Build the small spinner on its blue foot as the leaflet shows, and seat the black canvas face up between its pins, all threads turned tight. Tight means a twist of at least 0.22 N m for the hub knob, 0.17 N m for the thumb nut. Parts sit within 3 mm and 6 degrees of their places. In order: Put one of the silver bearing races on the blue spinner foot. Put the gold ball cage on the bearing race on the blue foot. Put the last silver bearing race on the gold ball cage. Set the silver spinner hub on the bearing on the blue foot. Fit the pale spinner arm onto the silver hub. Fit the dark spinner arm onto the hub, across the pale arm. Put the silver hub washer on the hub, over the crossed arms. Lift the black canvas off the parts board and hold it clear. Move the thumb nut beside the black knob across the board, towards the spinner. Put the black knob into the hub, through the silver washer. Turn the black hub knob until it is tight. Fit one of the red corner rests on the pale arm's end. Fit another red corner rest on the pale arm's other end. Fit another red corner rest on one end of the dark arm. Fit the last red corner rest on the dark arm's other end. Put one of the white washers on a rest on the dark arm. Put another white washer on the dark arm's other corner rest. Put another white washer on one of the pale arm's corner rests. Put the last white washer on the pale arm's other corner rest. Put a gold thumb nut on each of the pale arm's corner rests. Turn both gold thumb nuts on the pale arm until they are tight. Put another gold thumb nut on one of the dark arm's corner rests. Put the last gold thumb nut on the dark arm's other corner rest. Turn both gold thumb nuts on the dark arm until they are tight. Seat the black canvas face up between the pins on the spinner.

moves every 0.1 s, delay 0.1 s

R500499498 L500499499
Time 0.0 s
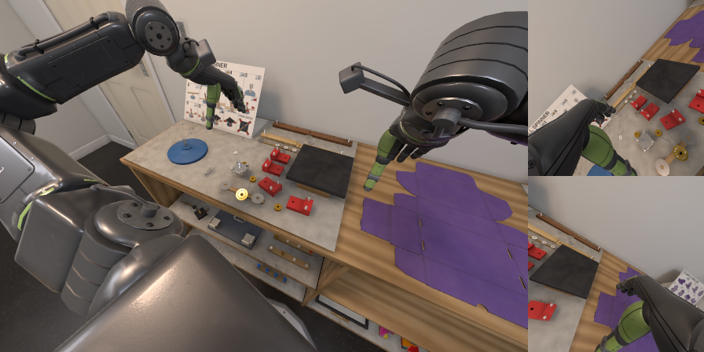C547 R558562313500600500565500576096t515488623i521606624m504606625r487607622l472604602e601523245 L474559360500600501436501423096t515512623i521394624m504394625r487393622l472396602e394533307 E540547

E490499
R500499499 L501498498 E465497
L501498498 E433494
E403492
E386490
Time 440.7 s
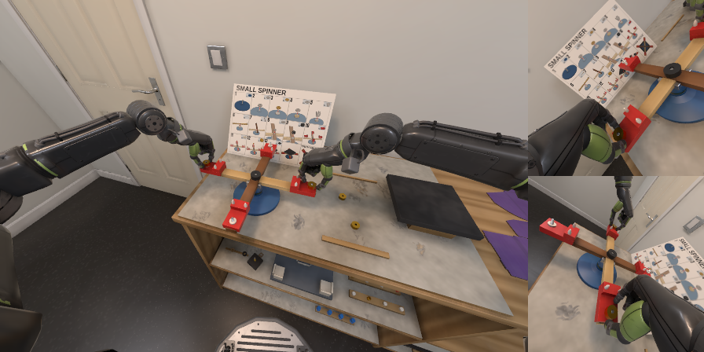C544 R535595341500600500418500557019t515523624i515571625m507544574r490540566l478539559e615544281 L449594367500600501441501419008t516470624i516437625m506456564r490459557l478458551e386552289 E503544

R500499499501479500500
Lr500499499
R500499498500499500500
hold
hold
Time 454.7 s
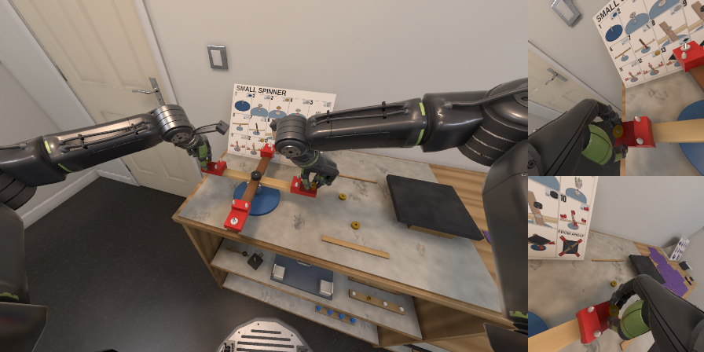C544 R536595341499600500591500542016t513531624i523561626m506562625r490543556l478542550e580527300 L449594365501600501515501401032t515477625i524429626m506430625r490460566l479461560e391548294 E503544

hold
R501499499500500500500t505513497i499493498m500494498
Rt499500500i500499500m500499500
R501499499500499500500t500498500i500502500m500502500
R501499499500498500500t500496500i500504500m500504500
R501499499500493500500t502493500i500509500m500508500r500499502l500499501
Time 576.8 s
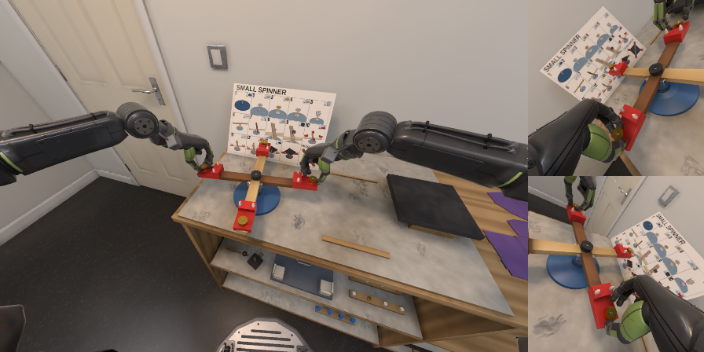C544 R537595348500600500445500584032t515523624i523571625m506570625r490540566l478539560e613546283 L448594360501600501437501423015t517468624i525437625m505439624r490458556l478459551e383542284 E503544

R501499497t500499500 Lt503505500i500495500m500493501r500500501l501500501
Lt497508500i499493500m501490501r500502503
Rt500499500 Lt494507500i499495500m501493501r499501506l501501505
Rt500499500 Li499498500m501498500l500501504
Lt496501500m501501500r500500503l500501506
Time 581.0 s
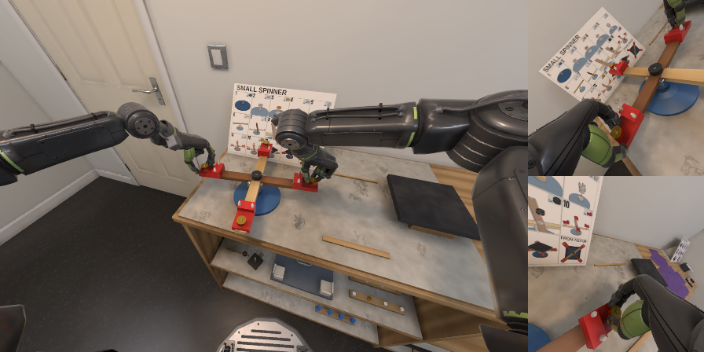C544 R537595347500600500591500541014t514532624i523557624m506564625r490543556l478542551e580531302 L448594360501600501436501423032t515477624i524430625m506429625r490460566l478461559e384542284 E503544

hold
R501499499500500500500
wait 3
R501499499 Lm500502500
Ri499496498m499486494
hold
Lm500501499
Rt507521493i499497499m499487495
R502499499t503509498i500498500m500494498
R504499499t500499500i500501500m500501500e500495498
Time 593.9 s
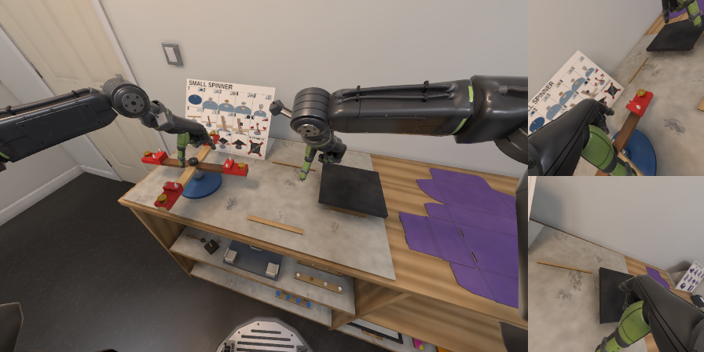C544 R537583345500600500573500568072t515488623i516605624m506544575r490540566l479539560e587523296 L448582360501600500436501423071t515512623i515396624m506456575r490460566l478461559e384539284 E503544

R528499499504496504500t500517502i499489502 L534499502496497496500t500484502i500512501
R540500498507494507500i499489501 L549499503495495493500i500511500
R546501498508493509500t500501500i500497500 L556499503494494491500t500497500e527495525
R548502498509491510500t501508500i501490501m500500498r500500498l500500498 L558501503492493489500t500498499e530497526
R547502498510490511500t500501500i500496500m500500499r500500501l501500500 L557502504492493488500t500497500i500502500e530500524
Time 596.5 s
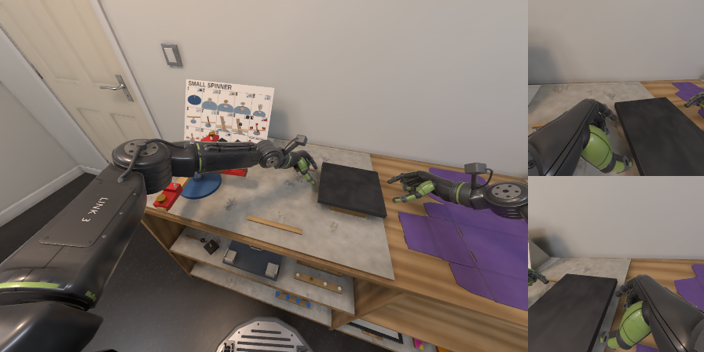C543 R607609346433571522531500595046t515505624i515589626m506544574r490540566l478539560e632555240 L543608367567571479471500404047t515496625i515411626m506456575r490460566l479461560e439557315 E503544

hold
hold
R497509499 L502509497500500499500
R495519499500501500500 L504519495e508510500
R493523501 L506524495e512511500
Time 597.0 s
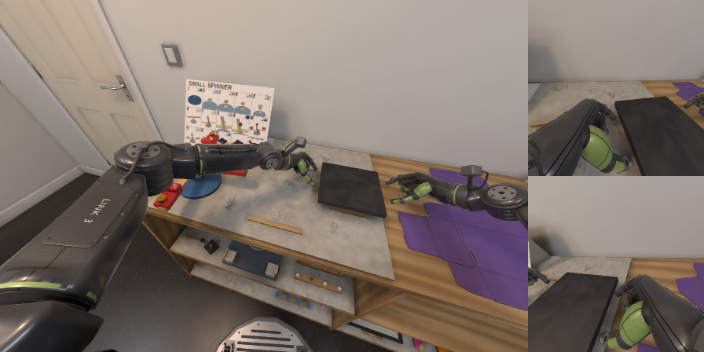C543 R606612346433571522531500595047t515505624i515589626m506544574r490540566l478539560e632556240 L544611367568571479471500404047t515496625i515411626m506456575r490460566l479461560e440558315 E503544

R490521502 L508520496
R489514502 L508515496
R490507501 L508508496
R491501501 L507502497
R493498501 L505499497
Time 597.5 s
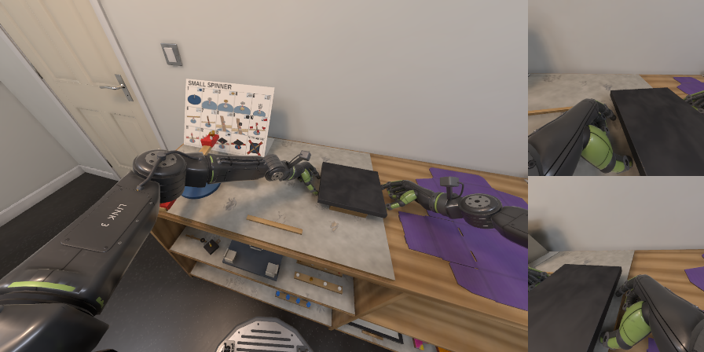C544 R602621347433571522531500595047t515505624i515589626m506544574r490540566l478539560e632558244 L548619365568571479471500404047t515496625i515411626m506456575r490460566l479461560e445563315 E503544

R496496500 L502496497
R498494500 L499494498
R499490500500499500500 L498490498500499500500
R498484501500498500500 L498484497500498499500t500497500i500503500m500500499l500500499
R497474503500497500500 L495475497500497499500t501490500i501509500m500500497r500500497l500500497
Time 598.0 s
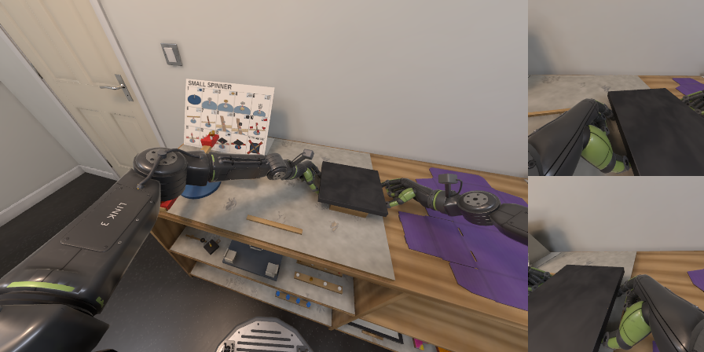C544 R600618348433571521531500595047t515505624i515589626m506544574r490540566l478539560e631557244 L549617365568571480472500404047t515495625i515411626m506456575r490460566l479461560e446562315 E503544

R494467506500495500500i500501500 L492468497500496500500t501484500i501515500
R489462510500494500500 L486463498501495500500t501490500i501509500m500500497r500500497l500500497e484478501
R483461513500494500500t501500500e498493508 L481462500500494500500t500499500i500501500m500500497r500500497l501500498e481476499
R477464515500494499500e496490518 L476465503500494500500t499508500i499493500m500500503r500500502l500500502e479478497
R473469517500494500500t501504500i500498500l500500499e494489523 L471470505500494500500t499513500i499486500l500500502
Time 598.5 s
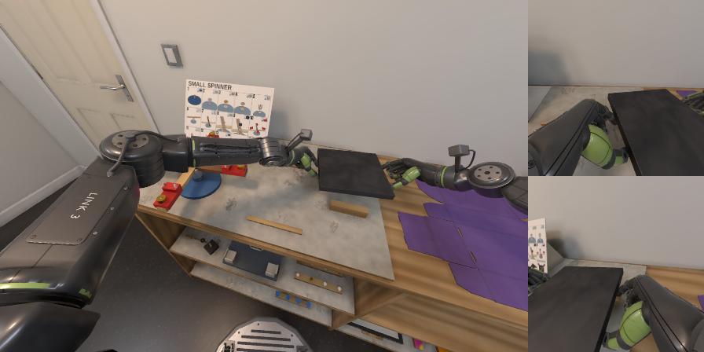C543 R595601353431571515521500598047t514504624i515590626m506544574r490540566l478539560e631554247 L543599365570570487481500402030t516484625i515421626m506456570r490460562l479460556e437552315 E503544

R468472521501494500500t501509500i500493500m500500498r500500498l501500498e491488529 L467473508500495500500i500486499
R465479521500495500500t501513500i501488500m500500497r500500497l501500497 L464479509500495500500i500489499r500500502l500500502
R463483522500495500500t501507500i501492500m500500497r500500497 L462484509500494500500t501503500
R463486522500494500500t501500500i501499500m500500497r500500497l501500497 L462487510500494500500t501502499
R461491522500494500500t501495500i500504500m500500497r500500497 L461490511500494500500i501500500e475495491
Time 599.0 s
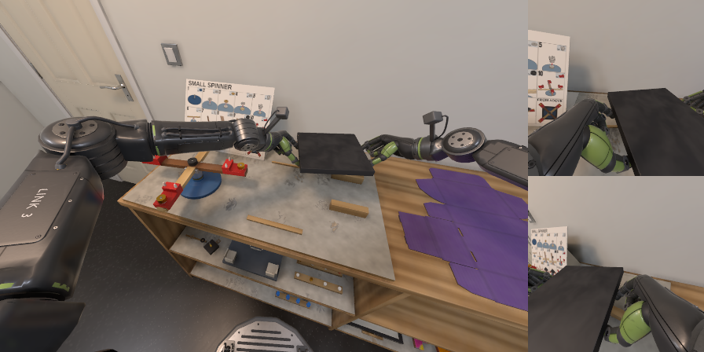C544 R578589365430571507510500599032t515515624i516579626m506544571r490540563l479539557e626548262 L524588370571570495492501400050t515496625i514405625m506456574r490460566l479461560e423544312 E503544

R461493523501494500500t500494500i499505500m500500497l500501498 L461493511500495500500i501502500e478493491
R460496524501494500500t500495500i500505500r500501499 L460497510500495500500t501500500i501503500
R461498523500494500500m501500500l500501500 L461498510500494500500i501503500
R464499520500495500500t500497500i500503500m500500502r500501501l500500501e475501531 L464501510500494500500i500503500
R468501518500496500500r500500502l500500502e475499527 L468501509500495500500i500503500
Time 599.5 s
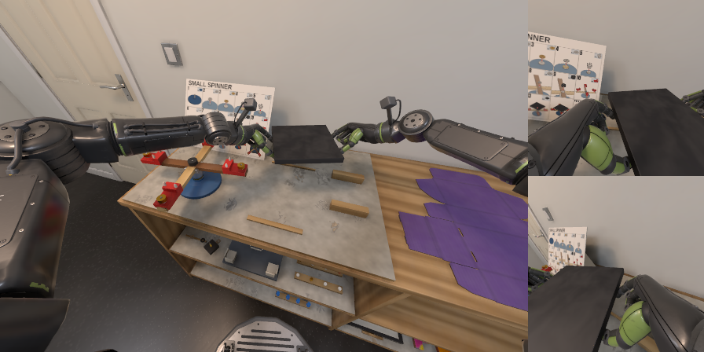C544 R557587378429571498498501600042t515508624i515586626m507544568r490541561l479540555e615547280 L503586377571570503504500400050t515497624i515408625m506456574r490460566l479461560e410543306 E503544

R475501514501497500500m500500502r500500502l500499502e480502520 L476502506500497500500t500499500i500503500
R483500508501498500500i500501500m500500502r500500502 L484501503500498500500
R493500503t501499500l500500501 L493500501t500499501
R498500500r500500501
Rm500500501l501500501 Li500501501
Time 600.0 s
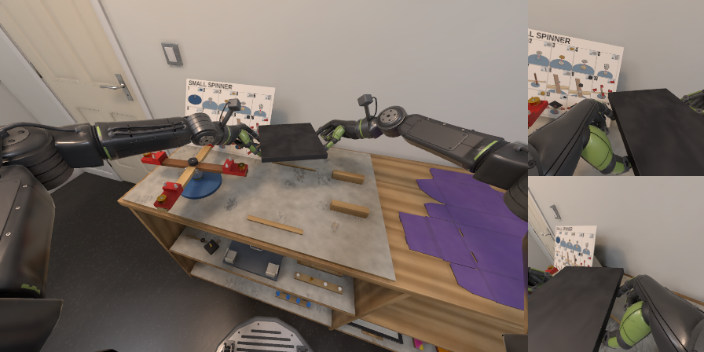C544 R548588383429571496494500600044t514506624i515587626m506544572r490541563l478539557e607548289 L494587380571570506508500400048t515496624i515411625m506456574r490460566l479461560e404544303 E503544

Ri500501500r500500501
Lt501499500
hold
L500498498
Rm500500501
Lt501500499
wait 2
Rl500500501
B500500503
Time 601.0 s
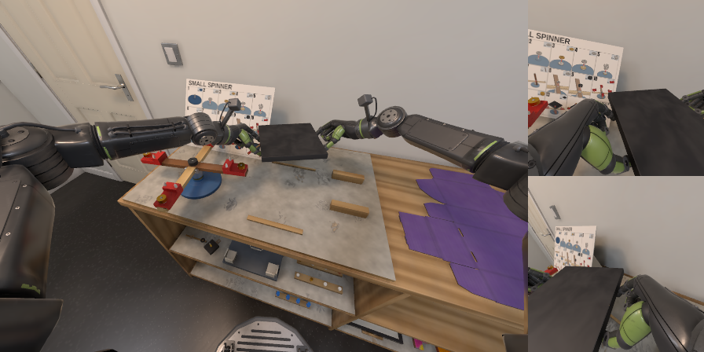C544 R548588383429571496494500600045t514506624i515588626m506544573r490541564l479539558e607548289 L494587380571570506508500400046t515495624i515411626m506456574r490460566l479461560e404543303 E503544

Lt501501500i500500499 B500500513
B500500528
B500501542
Li500499500 B500501554
Lt500501501 B501501563
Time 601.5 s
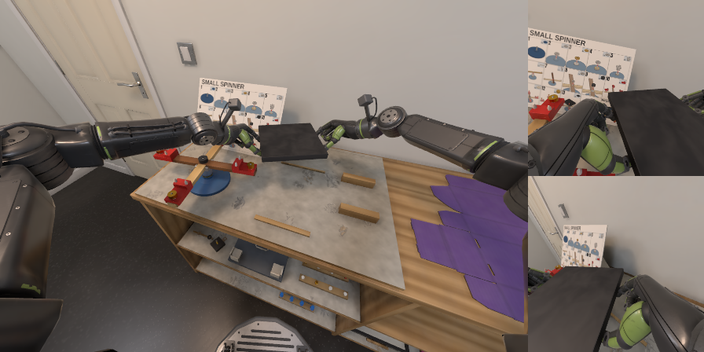C544 R548588384429570496494500600045t514506624i515588626m506544573r490541565l479539559e606548289 L494587380571570506508500400047t515496624i515412625m506456574r490460566l479461560e403543303 E503544

B501501569
Li500499501 B500501572
Li501499501 B500501572
Lt501499500 B500501569
B500501563
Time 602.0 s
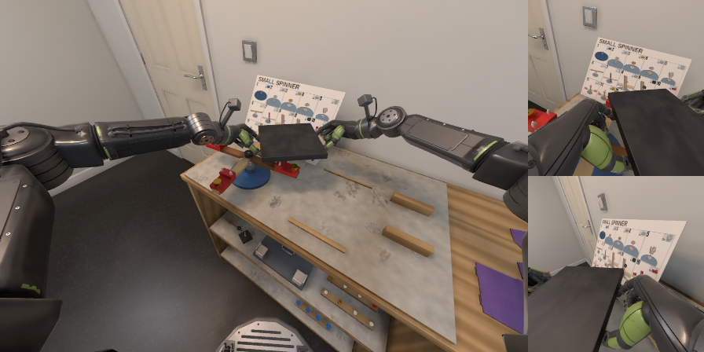C544 R548588383429571496494500600045t514506624i515588626m506544573r490541565l479539559e607548289 L494587380571570506508500400048t515496625i515410626m506456574r490460566l479461560e404543303 E503544

B500501554
Li500501500 B501501543
B500500530
Lt501500499 B500500515
R501498498500500500500
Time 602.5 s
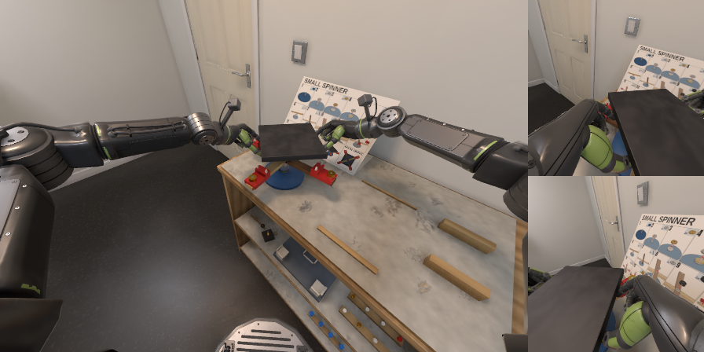C544 R548588383429571496494500600045t514506624i515588626m506544573r490541565l479539559e607548289 L494587380571570506508500400047t515496625i515410626m506456574r490460566l479461560e404543303 E503544

Li500501499
hold
R499499499
hold
hold
hold
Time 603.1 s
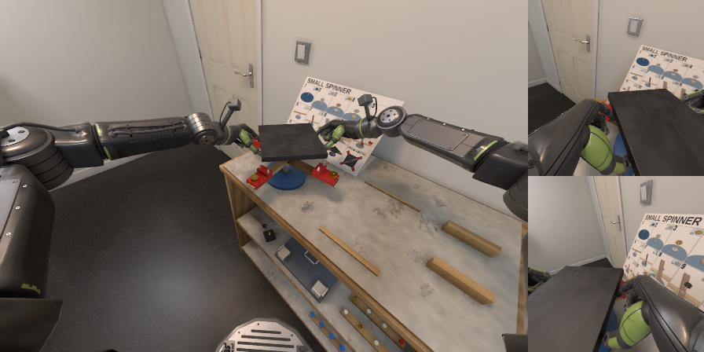C544 R548588384429571496494500600045t515506624i515588626m506544573r490541565l479539559e607548289 L494587380571570506508500400047t516496624i515411625m506456574r490460566l479461560e404543303 E503544

R500503499501501501500 L500502500501501501500t501501501i500500501
R501507499 L500505501
R501509499 L501507500
R500508499 L500507499t502500500i501500500
R499507498 L500508499
